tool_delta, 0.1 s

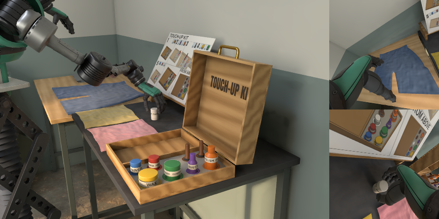R -63 461 1406, 0 100 1, 96 0 -27, 49, tips 15 15 124, 21 78 125, 4 79 126, -13 79 122, -28 81 109. L -538 126 1724, 0 100 0, -67 0 -74, 96, tips 15 12 123, 21 -106 124, 4 -106 125, -13 -107 122, -28 -104 102. Base. Camera 509, -1 31 95, 100 3 0

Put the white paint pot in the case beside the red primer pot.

R499500499500500500499t500500500i500500500m500500500r500500500l500500500 L500500500 B500500500
